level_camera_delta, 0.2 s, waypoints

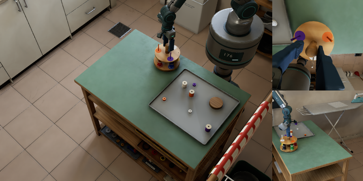R 139 1356 1317, 0 100 0, -50 0 87, 43. Base. Camera 2331, -3 81 58, 100 4 0

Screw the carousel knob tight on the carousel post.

R497499500500480500500 B500500500
